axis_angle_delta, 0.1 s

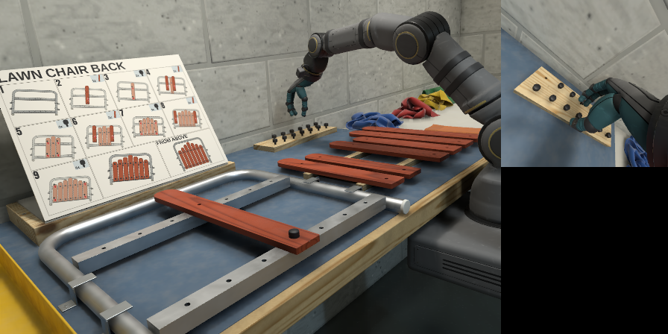R 645 -59 100, -1 0 -100, 99 -16 -1, 34, tips 13 16 104, 20 62 106, 5 63 105. Base. Camera -169 863 289, 73 -63 -27, -67 -73 -10

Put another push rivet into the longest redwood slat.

position: 2.6 -4.3 -2.7; rotation: -0.43 -0.79 -0.43 0.7; gripper: 3.4; thumb: 0.0 0.0 0.1; index: 0.0 0.0 0.0; middle: 0.0 0.0 0.0
base: 0.0 0.0 0.0
